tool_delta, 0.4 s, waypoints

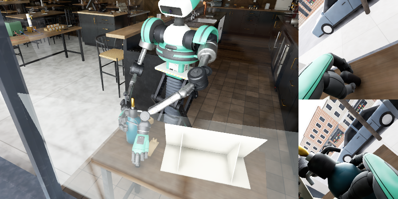R -81 677 866, 69 0 -73, -73 0 -69, 86, tips 15 -9 124, 21 91 126, 4 92 126, -13 91 122, -28 91 109. L -44 758 675, 0 100 -1, 20 1 98, 22, tips 15 -28 124, 24 -65 126, 6 -66 125, -10 -40 64, -21 -39 58. Base. Camera 802, 1 52 86, 100 -2 0

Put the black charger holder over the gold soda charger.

R500500500500500500485t502509503i500493500m500498500r500497500l500500500 L500500500500500500485t502487497i499508498m500506498r500500496l500500497 B500500500
